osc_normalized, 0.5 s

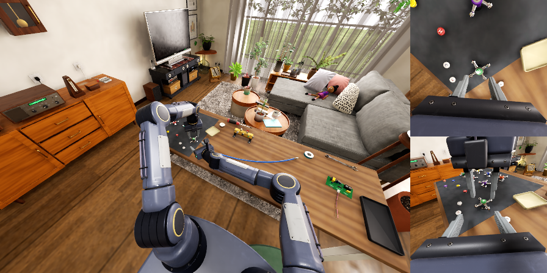R 514 390 54, 45 80 -41, 87 -49 0, 72. L 566 451 68, 0 0 -100, 74 -68 0, 46. Camera 44 73 736, 60 33 -72, 50 -87 2

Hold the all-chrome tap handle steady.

[0.000, 0.000, 0.000, 0.000, 0.000, 0.000, -0.31, 0.067, 0.046, 0.019, 0.000, 0.008, -0.226, 0.16]
